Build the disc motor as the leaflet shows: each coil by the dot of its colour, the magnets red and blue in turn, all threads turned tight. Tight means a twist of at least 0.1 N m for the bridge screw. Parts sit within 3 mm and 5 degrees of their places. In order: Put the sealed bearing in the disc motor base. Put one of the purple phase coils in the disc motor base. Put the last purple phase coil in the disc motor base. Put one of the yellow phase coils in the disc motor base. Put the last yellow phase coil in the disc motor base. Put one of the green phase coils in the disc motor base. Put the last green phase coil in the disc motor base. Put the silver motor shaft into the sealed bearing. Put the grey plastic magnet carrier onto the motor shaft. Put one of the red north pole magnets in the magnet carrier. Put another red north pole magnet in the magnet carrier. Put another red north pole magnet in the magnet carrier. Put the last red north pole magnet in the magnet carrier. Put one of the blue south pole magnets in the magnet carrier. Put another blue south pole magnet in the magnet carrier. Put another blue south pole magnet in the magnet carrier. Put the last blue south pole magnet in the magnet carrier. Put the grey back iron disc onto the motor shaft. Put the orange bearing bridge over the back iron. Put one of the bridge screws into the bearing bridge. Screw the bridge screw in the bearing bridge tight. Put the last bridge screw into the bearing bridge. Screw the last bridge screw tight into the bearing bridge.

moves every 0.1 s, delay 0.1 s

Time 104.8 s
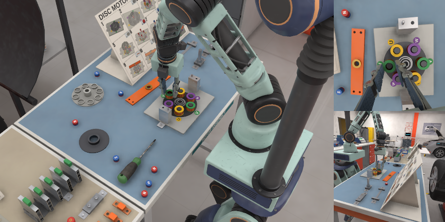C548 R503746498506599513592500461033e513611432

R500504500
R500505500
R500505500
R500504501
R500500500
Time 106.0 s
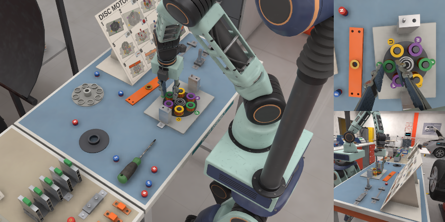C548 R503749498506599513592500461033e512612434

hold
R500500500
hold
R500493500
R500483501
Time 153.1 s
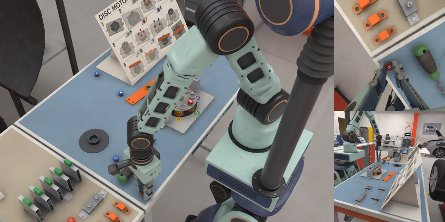C548 R484754398500600500436500577018e526607404

R500482500e516492502
R500473501
R500467503
R499461510500502500500
R499457517500504500500
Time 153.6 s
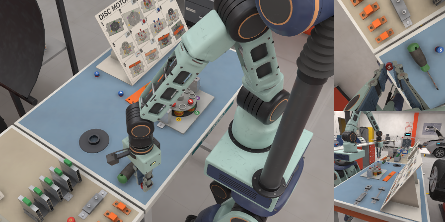C548 R484740399500600500437500577018e536602408

R500458530501506499500
R501462543501509499500
R504471553500510499500
R507479557501510500500
R510486558501510500500
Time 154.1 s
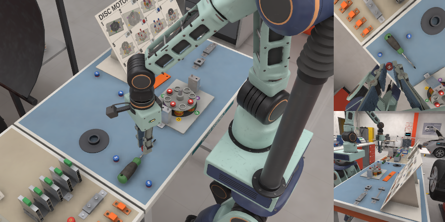C548 R485720420500600499448501586018e552595424

R512490559501510499500
R514494559501510499500
R516497559501510499500
R520499558502510499500
R521501558502510499500
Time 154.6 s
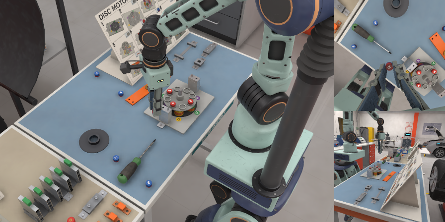C548 R492716452500600499466501594018e561595433

R523503557501510500500
R524506556501510500500
R526509555501510499500
R528513554501510499500e467503497
R530519550502510499500e456507499
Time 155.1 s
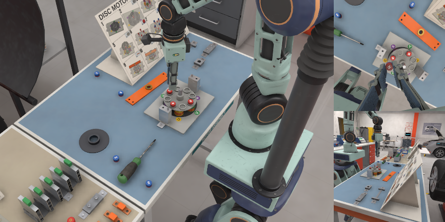C548 R506719482500600498484502599018e557595434

R529526545502509499500
R525534536502506500500
R518539524501503500500
R511534512
R504525504501501500500
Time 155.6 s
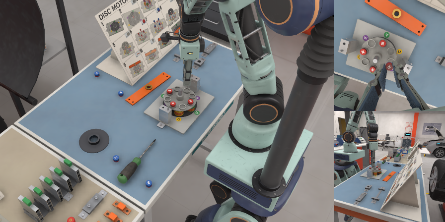C548 R519735501500600499496501600018e532601441

R501514500
hold
hold
hold
R500501500
R500503500
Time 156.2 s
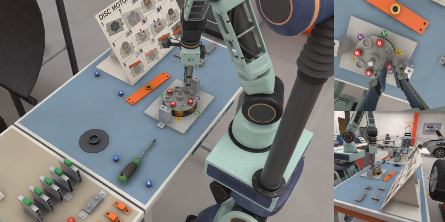C548 R519740502500600500496500600018e528604445

R500505500
R500505500
R500505500
R500505500
R500504500
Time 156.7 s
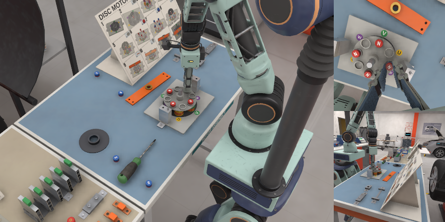C548 R519743501500600500496500600018e526605446

hold
hold
R500500500
hold
R500500500500500500511
hold
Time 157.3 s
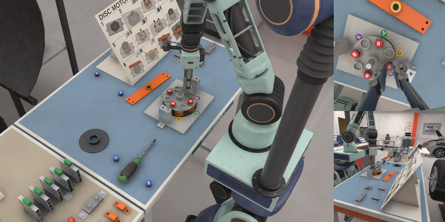C548 R519744502500600500496500600018e526605447

hold
hold
R500494500
R500484500
R494473500500503500500
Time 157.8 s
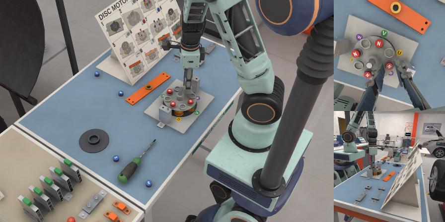C548 R519742502500600500496500600030e526605446

R483463501500510500500e511492477
R468463502500518499500
R452471502500525499500
R442482503500529500500
R436491504500531500500
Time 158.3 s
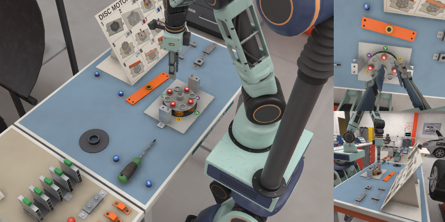C548 R503725503500600500527500596030e528603436

R436499504499530500500e453528493
R435505503500529501500e453532495
R438514503500528501500e456535498
R442525503500528501500e458539502
R453536503500522501500e465538505
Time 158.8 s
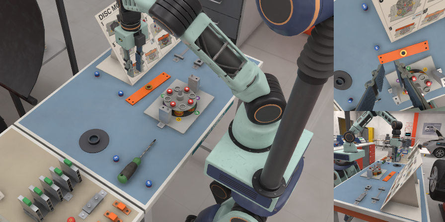C548 R469727504501600500574499568030e504618432

R469543502501514502500e473533507
R484541501501507502500e482524506
R493532501e489516506
R499520501500500501500e495509504
R501509500
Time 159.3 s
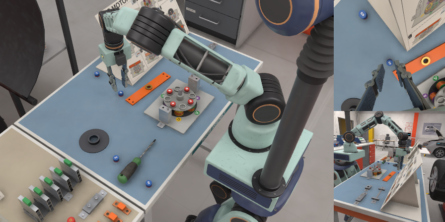C548 R456747505501600500585499553030e490635435

hold
hold
hold
R500505500
R500510500
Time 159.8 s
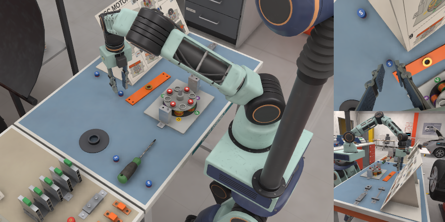C548 R456748505500600500585500553030e490636436

R501511500
R500510499
R500508500
R500506500
R500503500
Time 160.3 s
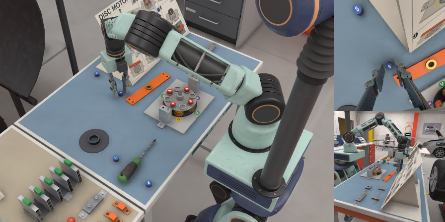C548 R457753505500600500585500553030e488638437

hold
hold
R500500500500500500481
hold
R500499500
hold
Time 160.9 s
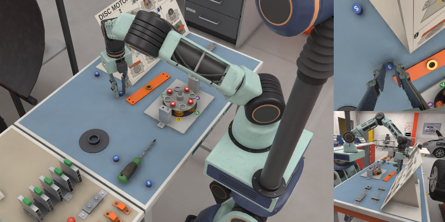C548 R457754505500600500585500553019e488638437

hold
hold
hold
hold
R500493500
R501484500
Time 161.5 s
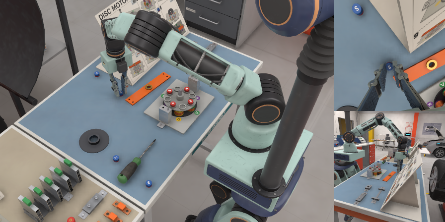C548 R457753505500600500585500553018e488638437

R503475500
R506471498500502500500
R518473493500505500500e513480487
R532476489500508500500e517477483
R543483485500511500500e521474483
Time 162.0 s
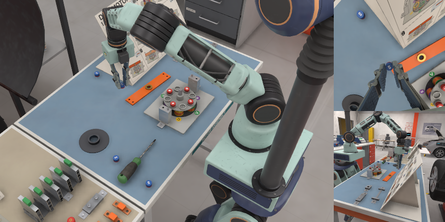C548 R461741504500600500587500550018e493630433

R551490483499512499500e523475484
R554496482499512499500e523477486
R554500482499512499500
R550503483500512498500
R543505485500510498500
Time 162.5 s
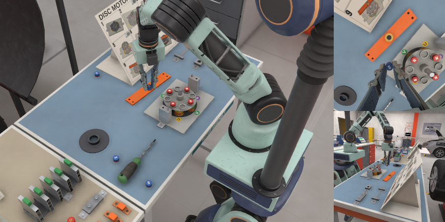C548 R487736495499600500595501530018e507616425

R529509490499506499500
R516512495499503499500
R506509499
hold
R500500500
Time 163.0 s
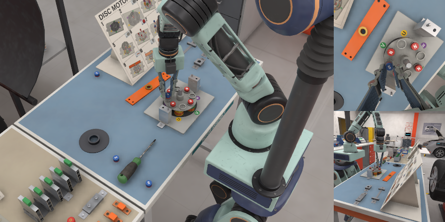C548 R501740490500600499598500519018e511612425

hold
hold
R500502500e497503498
R500504500
R500506500
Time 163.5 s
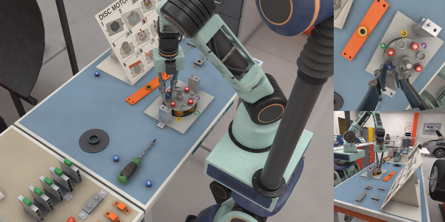C548 R501741490500600499598500519018e510613425

R500506500
R500505500
R500504500
R500503500
hold
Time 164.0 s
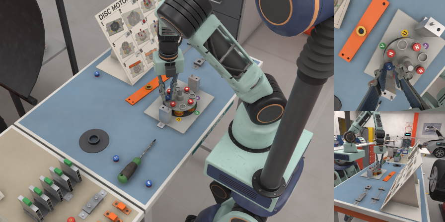C548 R501744490500600499598500519018e509614426

hold
hold
R500500500501500500510
R500500500501500500507
R500500500500500500500
R500500500
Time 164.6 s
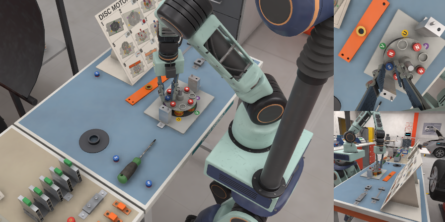C548 R501744490500600500598500519026e509614426

R499494499
R499484498
R493478490500497500500
R483477476500491500500
R474480463500487500500e520491468
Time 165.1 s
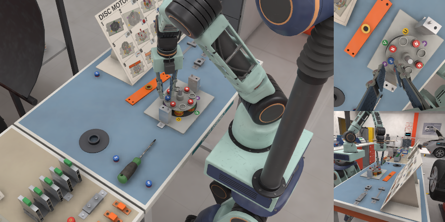C548 R499737487500600500597500523026e513611422

R468487454500485500500
R464494450500484499500
R464497449499485499500
R464500448499485500500e507504476
R464503449499485501500e503507476
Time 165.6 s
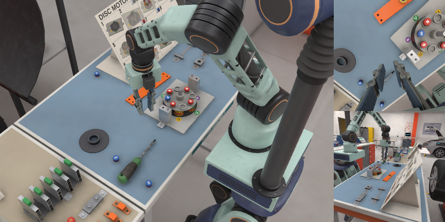C548 R480731461501600500587499549026e522609406

R464506450499485501500
R465511450499486500500
R469518455499487500500
R475527464500490501500e484518485
R483530478499494501500e482518489
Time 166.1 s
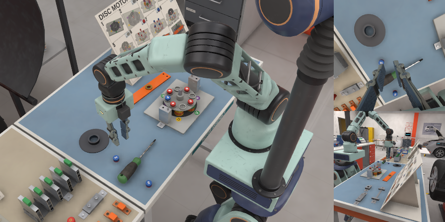C548 R462738435501600501571499570026e520615394

R492527490499497501500
R498517499
R500507500
R500502500
hold
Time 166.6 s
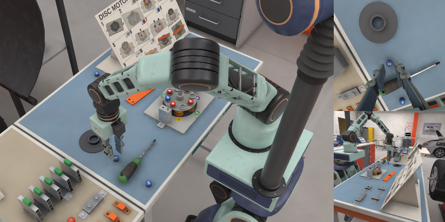C548 R459748430501600500568499573026e513622390

hold
R501504501500500500504
R501509501
R500511500
R500510500
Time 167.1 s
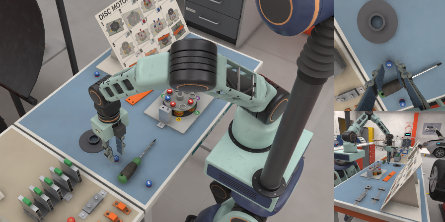C548 R459751430501600500568500573030e512622391

R500507500
R500506500
hold
hold
hold
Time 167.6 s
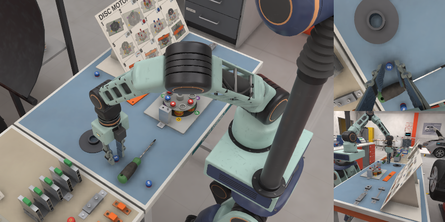C548 R459754430500600500568500573030e510624391

R500500500500500500481
hold
hold
hold
hold
hold
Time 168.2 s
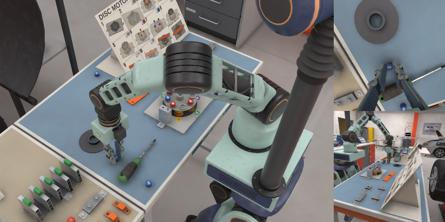C548 R459754430500600500568500573019e510624391

hold
hold
R500491500
R500481500
R501473500e515488499
R502467503500501500500e519485500
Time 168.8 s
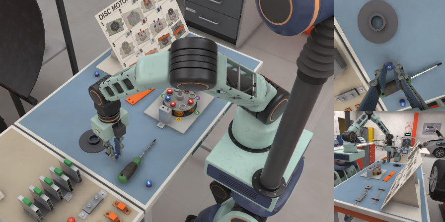C548 R459748430500600500568500573018e512622391

R508460508500503500500e524481504
R515457515500506500500e528478508
R525462525500508499500e528477513
R534469534500510499500e527478517
R540478539500512499500e524481518
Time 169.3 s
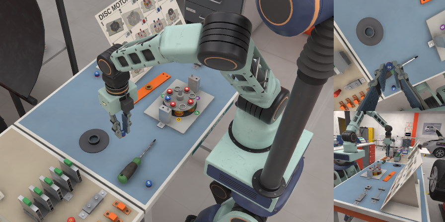C548 R468727439499600500575501566018e526611395

R543485542500512499500e520484518
R544491543500511499500e516488518
R545495544501511499500e512491517
R544499544501512498500e508493517
R544501543501512498500e503495518
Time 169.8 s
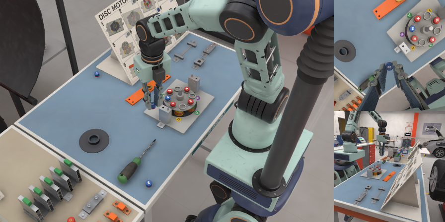C548 R491721462499600499588501548018e538601406

R544504544501511499500e500496520
R544507543501511499500
R542511541501511499500
R539516539501511499500e479504525
R532524533501508499500e461513521
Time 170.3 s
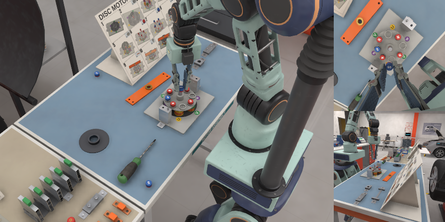C548 R514724484499600499596501529018e539599420

R524533525501506499500e458516526
R516534516e472512529
R508527508e486507524
R502516502
R500506500
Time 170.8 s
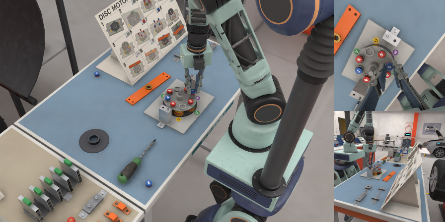C548 R524740494501600499598500522018e523605434

hold
hold
R500501500
R500503500
R500504500
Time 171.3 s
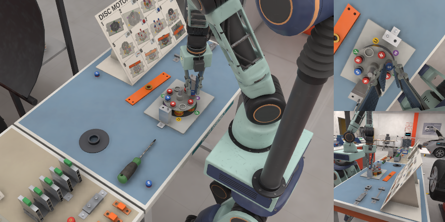C548 R524741494500600500598500522018e522605436

R500505500
R500505500
R500505500
R500504500
R500502500
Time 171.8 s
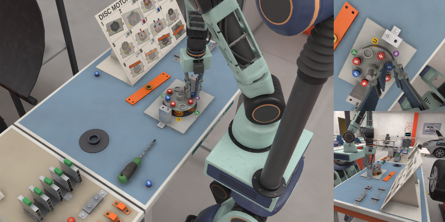C548 R524744494500600499598500522018e521606438

R500501500
hold
hold
R500500500500500500510
R500500500500500500507
hold
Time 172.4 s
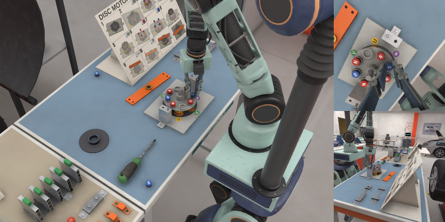C548 R524744494500600500598500522020e520607438

hold
hold
Re511495505
Re520491510
Re521491511
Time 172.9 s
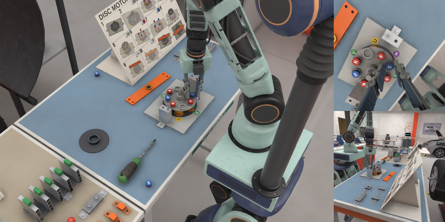C548 R524744494500600500598500522026e522606439

Re520492511
Re518493510
Re516494509
R500498500e516495507
R500489500e520492499
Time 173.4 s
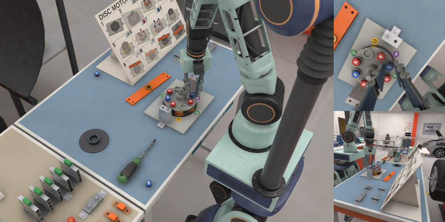C548 R524744494500600500598500522026e533602445

R498478499e524490490
R493466497500498500500
R486458494500495500500
R475457487500490500500
R466460479500485500500
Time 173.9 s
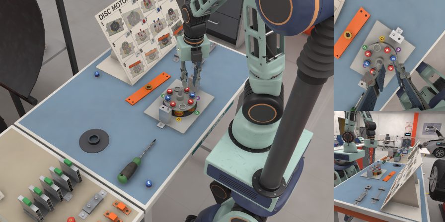C548 R519727492500600500596500527026e549596439

R459468471500481499500
R456475463499479499500
R457483456499478500500
R461489452499477501500
R467494448499477500500
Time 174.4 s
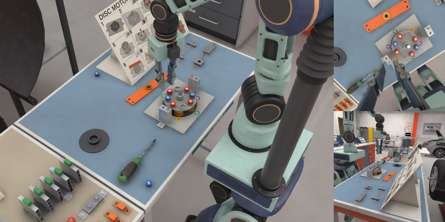C548 R498713473501600501580499560026e560595434

R469497444499477500500
R475501442499477500500
R481505440499477501500
R487510439499478501500
R493514439498479500500
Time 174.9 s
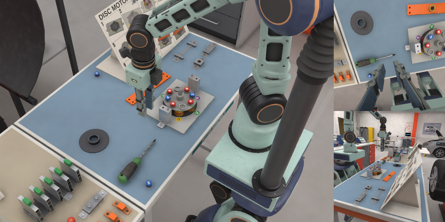C548 R484713443500600502547499588026e557595431

R498520441498480500500
R503527445499481500500
R508537451499483500500
R510544459498487500500
R509548472498493500500e469510479
